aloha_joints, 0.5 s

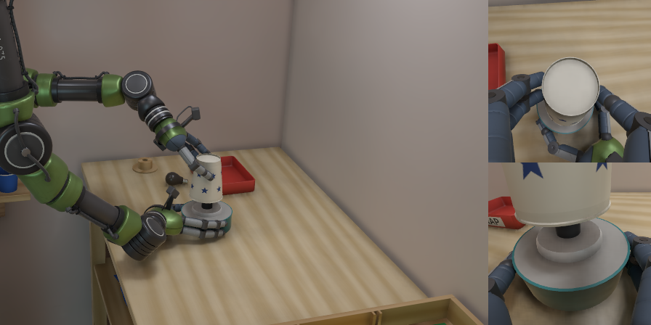R joints -1 0 50 106 -58 -33, 545 -87 25, 94 27 -22, 27 -96 0, 112, tips 0 -64 145, 12 66 147, -12 65 146. L joints -28 2 92 44 -54 66, 552 -85 151, 66 -25 -71, -35 -94 0, 55, tips 0 36 145, 12 -34 146, -12 -37 147. Torso joints 738. Base. Camera -68 -1469 835, 42 81 -40, 90 -44 6
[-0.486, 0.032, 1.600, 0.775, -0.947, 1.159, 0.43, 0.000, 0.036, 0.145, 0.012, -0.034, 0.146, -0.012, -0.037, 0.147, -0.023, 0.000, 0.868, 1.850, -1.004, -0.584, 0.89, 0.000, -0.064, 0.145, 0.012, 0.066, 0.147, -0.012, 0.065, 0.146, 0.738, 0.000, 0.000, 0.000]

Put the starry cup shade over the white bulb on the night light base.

[-0.479, 0.046, 1.501, 0.836, -0.902, 1.089, 0.32, 0.000, 0.034, 0.145, 0.012, -0.032, 0.146, -0.012, -0.034, 0.147, -0.023, 0.001, 0.865, 1.851, -1.004, -0.584, 0.77, 0.000, -0.027, 0.145, 0.012, 0.036, 0.149, -0.012, 0.036, 0.149, 0.738, 0.000, 0.000, 0.000]
